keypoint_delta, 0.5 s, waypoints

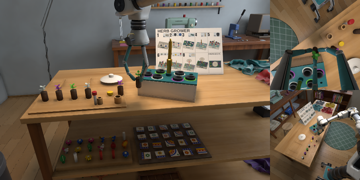R 11 288 764, -1 100 0, -51 0 86, 23, tips 0 -17 199, 16 9 199, -16 9 199. Base. Camera 408, -1 41 91, 100 2 0

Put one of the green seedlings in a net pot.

R672459522495500511510501485t500503499i495497499m505497498 B500500500
